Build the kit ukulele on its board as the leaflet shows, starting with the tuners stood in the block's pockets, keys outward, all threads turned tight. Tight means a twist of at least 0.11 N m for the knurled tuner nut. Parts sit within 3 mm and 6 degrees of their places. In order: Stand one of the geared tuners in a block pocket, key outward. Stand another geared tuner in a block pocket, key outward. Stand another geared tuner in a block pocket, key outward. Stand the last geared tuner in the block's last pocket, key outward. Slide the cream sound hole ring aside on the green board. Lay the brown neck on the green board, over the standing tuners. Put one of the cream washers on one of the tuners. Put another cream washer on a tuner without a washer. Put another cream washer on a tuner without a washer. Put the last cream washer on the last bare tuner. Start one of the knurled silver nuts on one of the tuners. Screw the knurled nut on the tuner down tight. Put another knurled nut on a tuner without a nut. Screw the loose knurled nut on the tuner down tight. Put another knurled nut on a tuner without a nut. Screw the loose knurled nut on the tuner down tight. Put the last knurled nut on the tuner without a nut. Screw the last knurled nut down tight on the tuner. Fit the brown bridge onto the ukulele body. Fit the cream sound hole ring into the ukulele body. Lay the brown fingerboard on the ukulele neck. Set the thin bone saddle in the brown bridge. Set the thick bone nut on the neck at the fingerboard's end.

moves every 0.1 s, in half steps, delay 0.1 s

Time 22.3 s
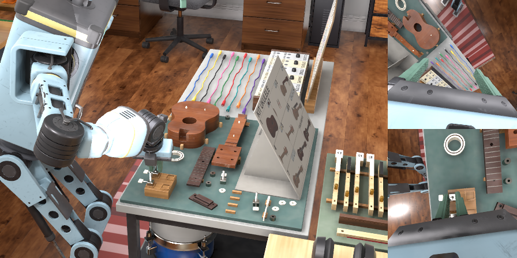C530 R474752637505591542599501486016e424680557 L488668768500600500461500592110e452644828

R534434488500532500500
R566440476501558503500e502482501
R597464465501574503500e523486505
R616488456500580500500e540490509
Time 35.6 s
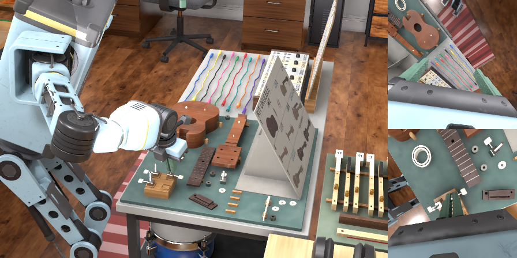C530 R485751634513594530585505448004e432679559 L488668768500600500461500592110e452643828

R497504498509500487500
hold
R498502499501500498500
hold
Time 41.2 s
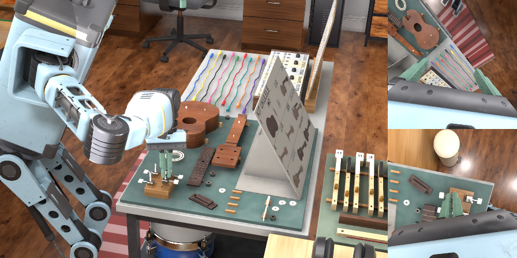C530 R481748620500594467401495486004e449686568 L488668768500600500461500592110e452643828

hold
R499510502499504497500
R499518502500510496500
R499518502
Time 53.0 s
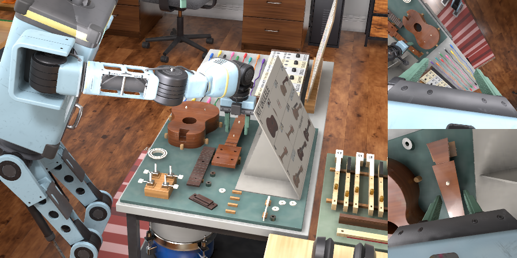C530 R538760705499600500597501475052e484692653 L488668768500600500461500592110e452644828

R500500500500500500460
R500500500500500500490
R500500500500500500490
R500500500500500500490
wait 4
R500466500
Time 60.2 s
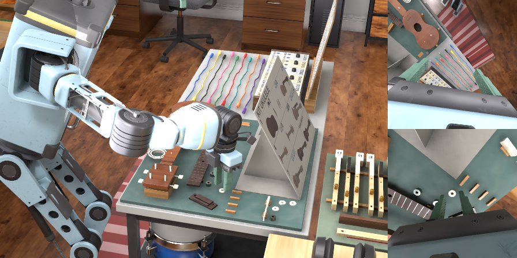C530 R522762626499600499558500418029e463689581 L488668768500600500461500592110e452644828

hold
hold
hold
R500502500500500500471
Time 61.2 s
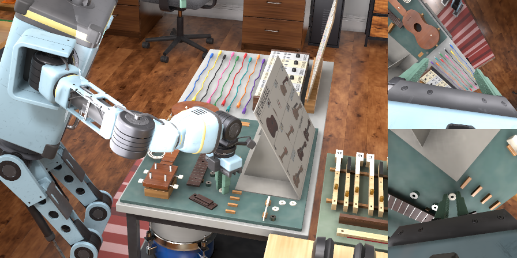C530 R522765626499600499558500418017e463691581 L488668768500600500461500592110e452644828

R460446496
R432442491
R407454490
R398458489
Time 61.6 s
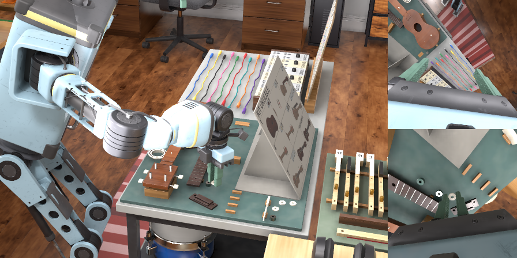C530 R514756625500600499558499418017e458687575 L488668768500600500461500592110e452644828

R396458487e430472450
R399460490
R406464491
R431474493
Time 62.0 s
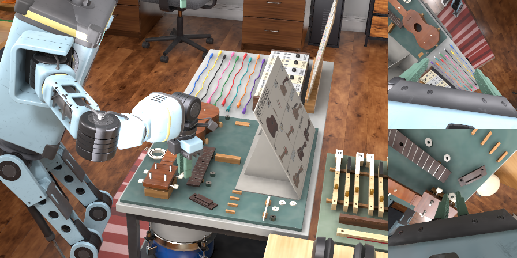C530 R492747622500600499558499418017e443682564 L488668768500600500461500592110e452644828

R456484495
R479492499
hold
R500500500
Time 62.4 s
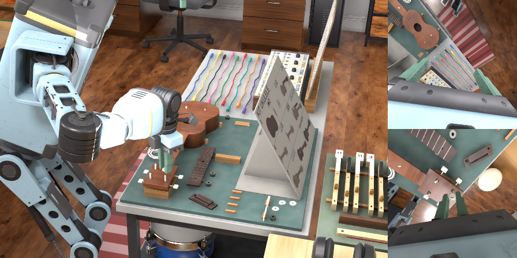C530 R481743621499600499558500418017e435680560 L488668768500600500461500592110e452644828

hold
R500502500
R500514500
R502524501
R502522501
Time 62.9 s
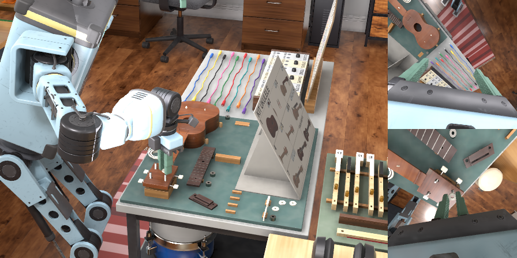C530 R481745621499600499558500418017e435680560 L488668768500600500461500592110e452644828

R500512500
R500506500
R499506502
hold
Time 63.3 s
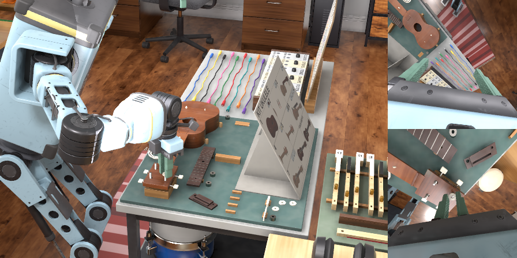C530 R481747621499600499558500418017e436682561 L488668768500600500461500592110e452644828

hold
R500500500
R500496500
hold
R498500499
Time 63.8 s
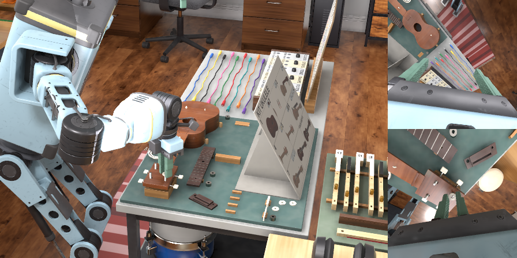C530 R481747621499600499558500418017e436682561 L488668768500600500461500592110e452644828

R498506499
R500510500
hold
hold
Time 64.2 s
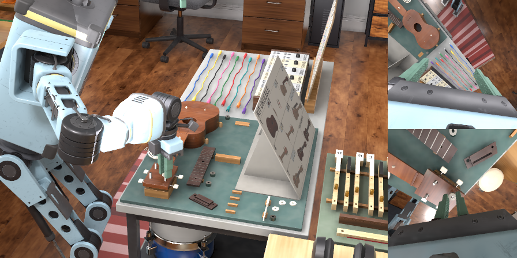C530 R481748621499600499558500418017e436682561 L488668768500600500461500592110e452644828

hold
R500506500
R500512500
R500516500
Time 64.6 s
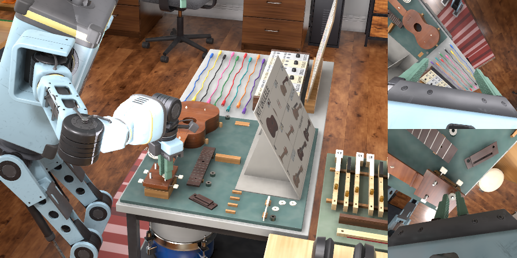C530 R481749621499600499558500418017e436682561 L488668768500600500461500592110e452644828

R500516500
hold
R500502500
R500500500
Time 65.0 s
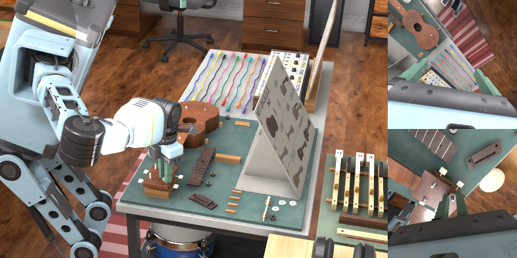C530 R481751621499600499558500418017e436683561 L488668768500600500461500592110e452644828

hold
R500500500500500500511
hold
hold
hold
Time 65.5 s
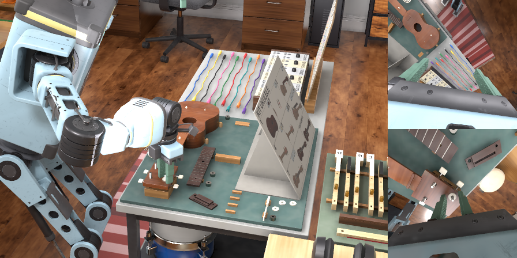C530 R481751621499600499558500418028e436683561 L488668768500600500461500592110e452644828

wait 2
R506472499501502498500
R517448496500506496500
R554466487500516488500e513484506
R593502477499524483500e527494510
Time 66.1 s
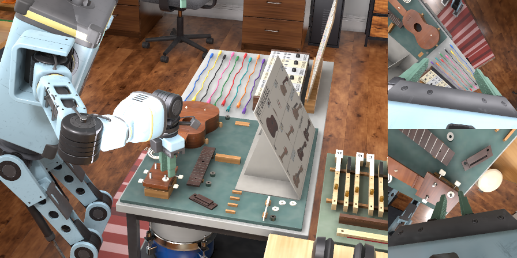C530 R484745621502600499555498416028e435681561 L488668768500600500461500592110e452644828

R613520473500528481500
R617522474501528479500
R616520472502528478500
R616520472502528478500
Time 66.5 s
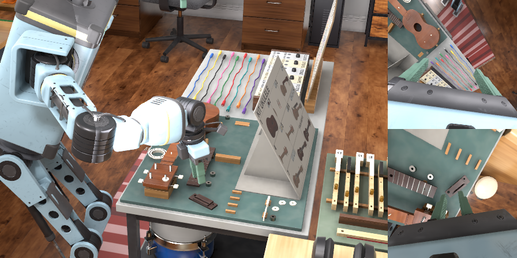C530 R508748615516599498536493407028e442682564 L488668768500600500461500592110e452644828

R614520474504528479500
R616520475505528477500e543514530
R616522472507528478500
R616520472507526478500
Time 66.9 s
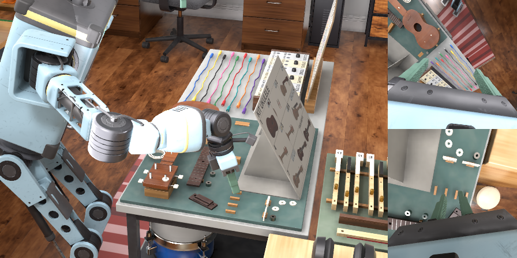C530 R533753610530595497514492401028e451686570 L488668768500600500461500592110e452644828

R609520475507524478500
R601518477509524479500
R577514481508518484500
R548510488505512489500
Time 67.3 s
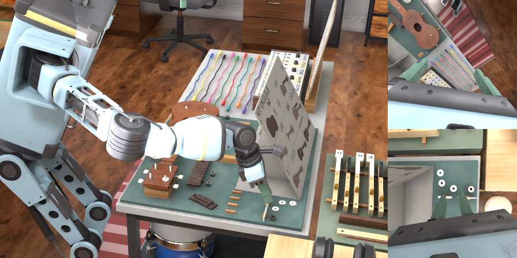C530 R556757605543590496495498400028e461691579 L488668768500600500461500592110e452643828

R525504495
hold
hold
hold
R500518500
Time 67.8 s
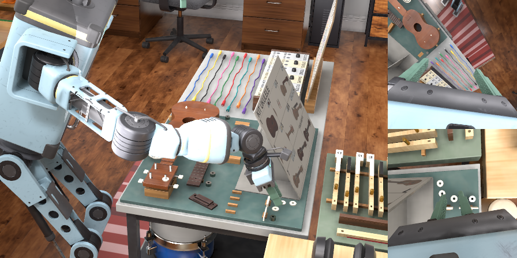C530 R561757604546589496492500400028e464693583 L488668768500600500461500592110e452643828

R500534500
R500534500
R500522500
R500510500
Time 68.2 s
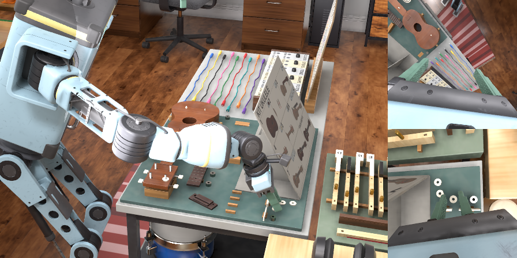C530 R561763604546589496492500400028e464695584 L488668768500600500461500592110e452644828

hold
hold
R500502500500500500472
hold
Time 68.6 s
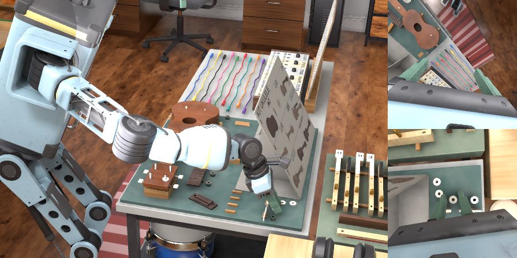C530 R561764604546589496492500400028e464696584 L488668768500600500461500592110e452643828

R499502502
hold
hold
hold
R496462502500486500500
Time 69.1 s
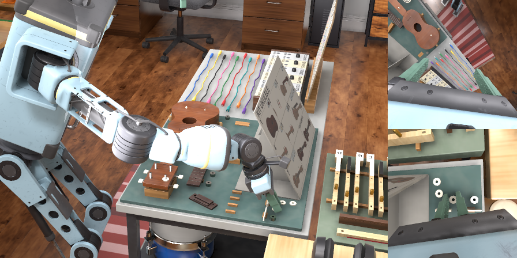C530 R561764604546589496492500400018e464696584 L488668768500600500461500592110e452644828

R487424508500470500500e483460467
R464410519500456500500e464452453
R432428532500446500500
R409452541500442500500
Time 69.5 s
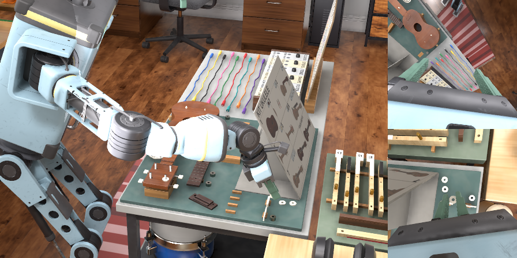C530 R557752606546589505511499401018e460689578 L488668768500600500461500592110e452644828

R396480547502440501500
R387492549502440501500
R386496548500440500500
R387496549499440502500
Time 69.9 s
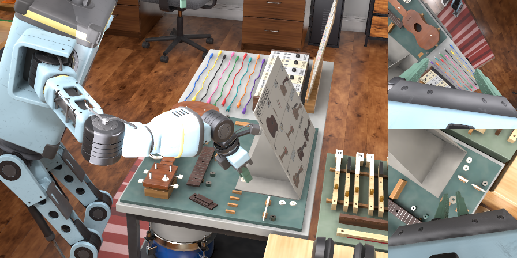C530 R535745615540589524553500415018e445686566 L488668768500600500461500592110e452644828

R386496548501438503500
R386494548502440501500e452486478
R384496546502440501500e455484481
R385496545502440501500
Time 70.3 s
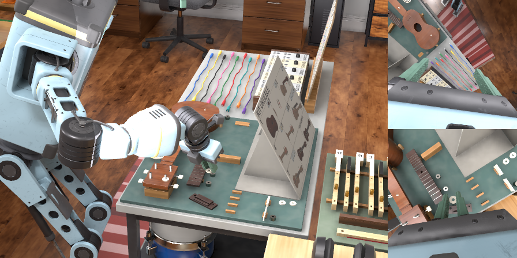C530 R510744625525589539584500446018e434684560 L488668768500600500461500592110e452644828

R385496545501440503500
R389496542499442502500
R398496539500446500500
R421498530502460501500
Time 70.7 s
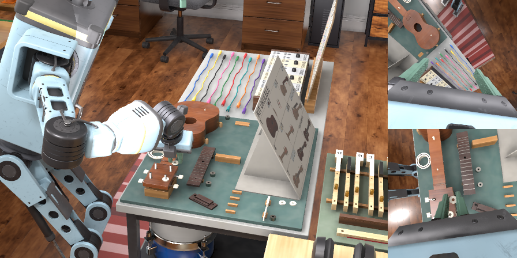C530 R485742634505589546599500488018e426682557 L488668768500600500461500592110e452644828

R450498518502474501500
R477500509
R493500503499496502500
hold
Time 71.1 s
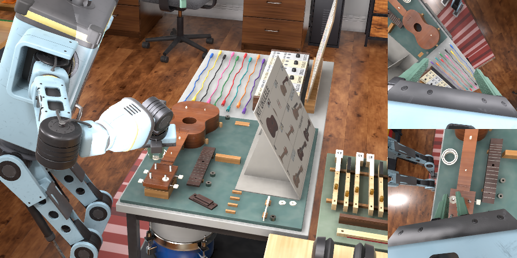C530 R473742638495588547600500509018e424682557 L488668768500600500461500592110e452644828

R500500500500500500500
R500502500
R500514500
R500524500
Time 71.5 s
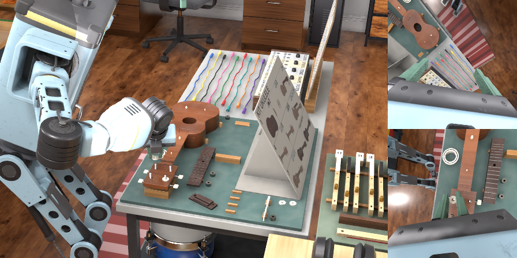C530 R473742638495588546600501510018e424682557 L488668768500600500461500592110e452644828

R500522500
R500512500
R500506500
R500506500
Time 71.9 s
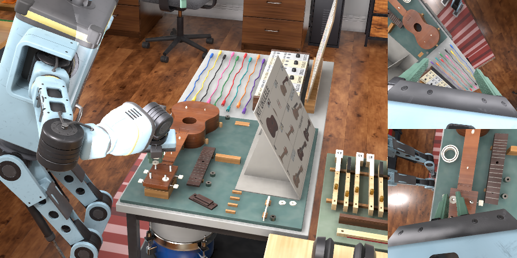C530 R473746638495588546600501510018e424683557 L488668768500600500461500592110e452644828

hold
hold
hold
R500506500
R500514500
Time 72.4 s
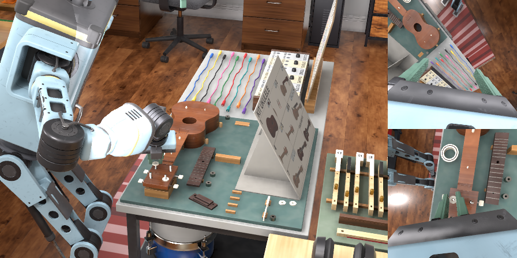C530 R473747638495588546600501510018e424684557 L488668768500600500461500592110e452644828

R500518500
R500516500
hold
R500502500
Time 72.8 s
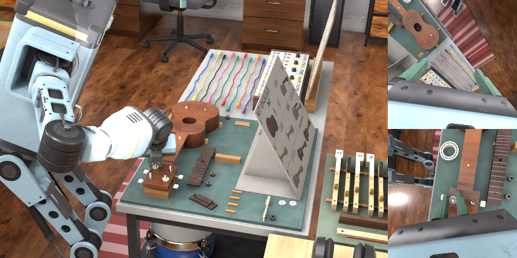C530 R473750638495588546600501510018e425685557 L488668768500600500461500592110e452644828

hold
hold
R500500500500500500511
hold
hold
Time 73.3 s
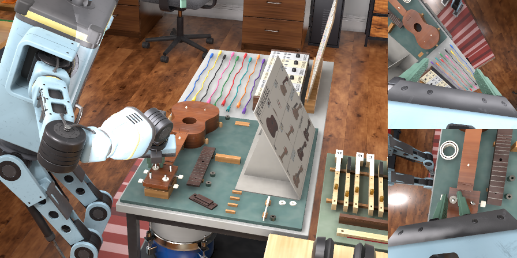C530 R473750638495588546600501510028e425685557 L488668768500600500461500592110e452644828

hold
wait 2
R505470496500504500500
R516444486500510500500
R547456457500520500500
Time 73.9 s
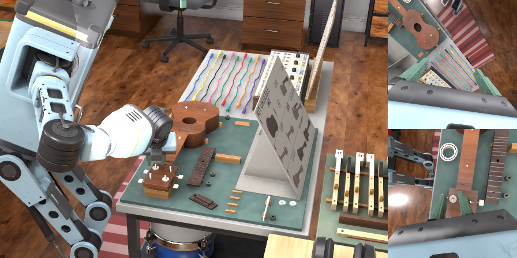C530 R474746637496588547600501507029e424684557 L488668768500600500461500592110e452644828

R579486430500530500500e494488498
R596498414500536500500e504488500
R599502414500538500500
R603504419500538500500
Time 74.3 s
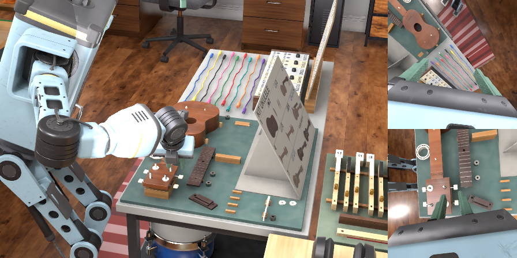C530 R491742623506588546599501484029e423681557 L488668768500600500461500592110e452643828

R608506432500536500500
R618516455498536499500
R623526475498538499500
R626530493500538500500
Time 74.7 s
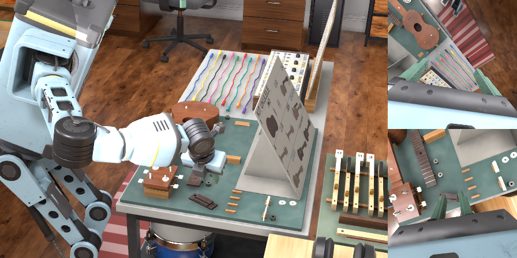C530 R516745610519589543591501458029e432683559 L488668768500600500461500592110e452644828

R627530503500538500500
R628532509499538497500e593518558
R627534511499536497500
R622532510498536499500
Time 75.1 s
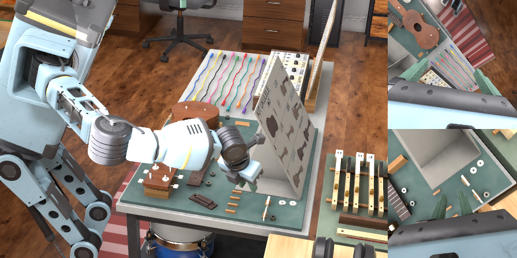C530 R543751611530588536575502434029e451688570 L488668768500600500461500592110e452644828

R611532510498534499500
R586522508498526499500
R554516504498518499500
R525508502
